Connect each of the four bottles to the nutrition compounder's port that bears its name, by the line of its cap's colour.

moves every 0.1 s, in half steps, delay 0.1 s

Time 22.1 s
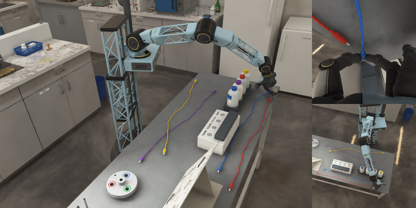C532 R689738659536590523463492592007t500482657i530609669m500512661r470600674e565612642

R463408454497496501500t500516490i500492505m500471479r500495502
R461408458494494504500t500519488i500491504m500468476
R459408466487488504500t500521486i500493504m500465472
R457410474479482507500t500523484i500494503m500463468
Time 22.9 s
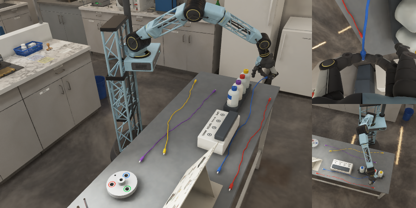C532 R672700644529596507445510583007t500482658i530594677m500512661r470594676e549579646

R462432487470476510500
R461442489470476510500
R463452488470476510500e481448551
R462462490469478509500e483454552
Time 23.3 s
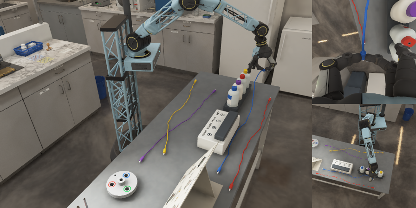C532 R664687641523597491430523568007t500482658i530594677m500512661r470594676e544566655

R462470490469478509500e482460545
R462480490470476510500e484466541
R462492486470476510500
R463500488470476507500
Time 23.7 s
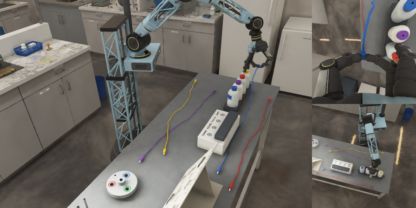C532 R655681638521594474418531548007t500482658i530594677m500512661r470594676e539558664

R461504489470478507500
R461506489471478508500
R462508487470478510500
R460508486470476510500
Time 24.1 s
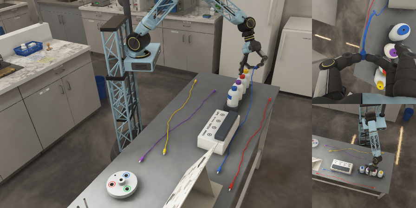C532 R647682635522588457410535525007t500482658i530594677m500512661r470594676e537553673

R459508488470476507500
R459508488470478507500
R461510489471478508500
R462508487471478508500
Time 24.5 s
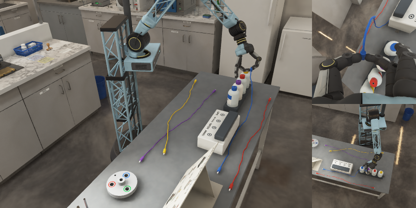C532 R638683632526578443405533501007t500482658i530594677m500512661r470594676e536549681

R460508486470478507500
R460508486470478507500t500522485m500464470
R460510486471478508500t500520487i500499500m500467474r500499500
R459508484471478508500
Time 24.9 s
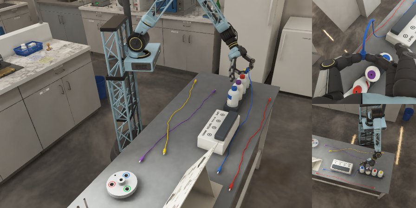C532 R630685628533566433406525478007t500482658i530594677m500512661r470594676e535548688

R459508484470476507500t500518488m500470477e504502504
R460508486470476507500t500520487m500467474e506504496
R461510485471478508500t500522485i500501500m500464470r500501500
R461512485472478506500t500523484m500463468
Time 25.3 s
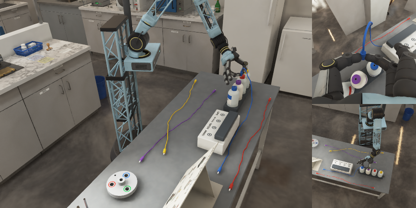C532 R621686625543553427411512456007t500482658i530593677m500512661r470593677e536548688

R466524487475480505500
R474538489480486503500
R486544493487492503500
R495540497t500522485m500464470
